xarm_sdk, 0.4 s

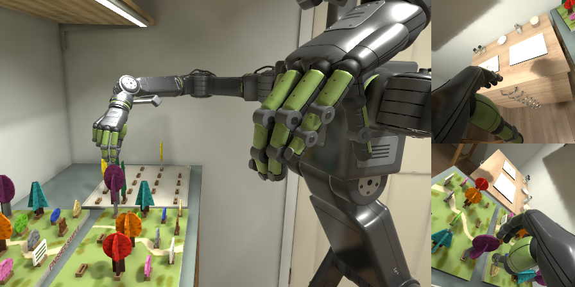R 505 -293 1033, 15 9 -98, 40 91 15, 26, tips 15 26 124, 24 68 126, 6 68 126, -10 40 66, -21 39 60. L 358 359 1204, 0 0 -100, -100 0 0, 96, tips 15 12 123, 21 -106 124, 4 -106 125, -13 -107 122, -28 -104 102. Base. Camera 553 587 1282, -36 -90 -24, -93 37 2
right.set_servo_cartesian([505.1, -293.3, 1032.6, 171.5, 5.5, 155.6])
right.set_gripper_position(233)
right.move_thumb(14.7, 26.3, 124.3)
right.move_index(23.8, 67.5, 125.5)
right.move_middle(6.2, 67.7, 125.5)
right.move_ring(-9.6, 40.4, 65.8)
right.move_little(-21.0, 39.2, 59.5)
left.set_servo_cartesian([358.3, 359.5, 1203.7, 179.9, 0.0, -90.0])
left.set_gripper_position(850)
left.move_thumb(15.0, 12.0, 123.1)
left.move_index(21.1, -105.6, 124.2)
left.move_middle(4.0, -106.2, 125.3)
left.move_ring(-12.6, -106.9, 121.5)
left.move_little(-28.2, -104.4, 102.2)
base.move(0.0, 0.0, 0.0)

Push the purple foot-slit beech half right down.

right.set_servo_cartesian([504.2, -293.6, 1012.5, 171.5, 5.5, 155.5])
right.set_gripper_position(234)
right.move_thumb(14.6, 26.4, 124.3)
right.move_index(23.5, 68.1, 125.7)
right.move_middle(6.2, 67.6, 125.5)
right.move_ring(-9.7, 40.5, 65.3)
right.move_little(-21.5, 39.3, 59.0)
left.set_servo_cartesian([358.3, 359.6, 1203.7, 179.9, 0.0, -90.0])
base.move(-0.1, -0.1, 0.0)
